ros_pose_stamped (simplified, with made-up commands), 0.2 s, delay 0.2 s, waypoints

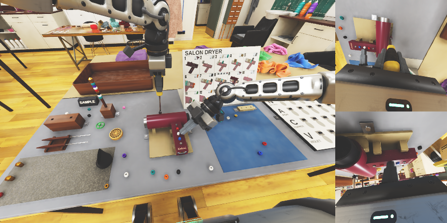R 356 -107 74, -17 68 -71, -97 -25 0, 0. L 487 -28 207, 0 0 -100, 100 -10 0, 29. Base. Head -8 47. Camera 118 -11 456, 68 -9 -73, -13 -99 0
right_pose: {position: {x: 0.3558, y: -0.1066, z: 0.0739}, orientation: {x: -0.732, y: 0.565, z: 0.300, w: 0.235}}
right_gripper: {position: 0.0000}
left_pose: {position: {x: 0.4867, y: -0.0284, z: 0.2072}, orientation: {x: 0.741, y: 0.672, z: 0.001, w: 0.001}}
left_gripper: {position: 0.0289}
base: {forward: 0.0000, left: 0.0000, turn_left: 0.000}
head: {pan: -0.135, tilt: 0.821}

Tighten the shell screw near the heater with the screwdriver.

right_pose: {position: {x: 0.3551, y: -0.1052, z: 0.0710}, orientation: {x: -0.732, y: 0.563, z: 0.303, w: 0.234}}
left_pose: {position: {x: 0.4874, y: -0.0278, z: 0.2017}, orientation: {x: 0.839, y: 0.545, z: 0.001, w: 0.000}}
left_gripper: {position: 0.0195}
base: {forward: 0.0001, left: -0.0001, turn_left: 0.000}
head: {pan: -0.150, tilt: 0.821}
